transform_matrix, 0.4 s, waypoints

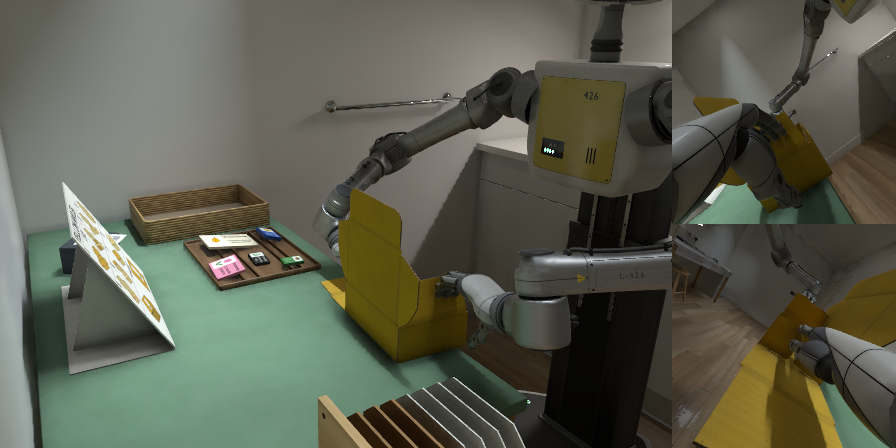R 545 -180 798, 2 44 -90, 6 89 44, 39, tips 31 105 101, 28 155 105, 4 166 110, -17 158 104. L 547 148 897, -7 -59 -80, 10 80 -60, 88, tips 10 1 134, 25 -103 135, 7 -103 135, -12 -106 131. Base. Camera 1198 839 1396, -46 -83 -33, -88 48 0
right matrix: -0.998 0.063 0.020 0.545 0.065 0.894 0.443 -0.180 0.010 0.443 -0.896 0.798; gripper: 0.039; thumb: 0.031 0.105 0.101; index: 0.028 0.155 0.105; middle: 0.004 0.166 0.110; ring: -0.017 0.158 0.104
left matrix: -0.992 0.101 -0.074 0.547 0.126 0.797 -0.591 0.148 -0.001 -0.595 -0.804 0.897; gripper: 0.088; thumb: 0.010 0.001 0.134; index: 0.025 -0.103 0.135; middle: 0.007 -0.103 0.135; ring: -0.012 -0.106 0.131
base: 0.000 0.000 0.000

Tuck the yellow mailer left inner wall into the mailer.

right matrix: -0.998 0.064 0.009 0.543 0.063 0.920 0.386 -0.183 0.016 0.386 -0.922 0.783; gripper: 0.024; thumb: 0.030 0.105 0.101; index: 0.033 0.134 0.123; ring: -0.026 0.149 0.113
left matrix: -0.992 0.099 -0.081 0.545 0.128 0.759 -0.639 0.130 -0.002 -0.644 -0.765 0.893; gripper: 0.074; thumb: 0.011 -0.005 0.134; index: 0.025 -0.094 0.136; middle: 0.007 -0.094 0.135; ring: -0.012 -0.097 0.131
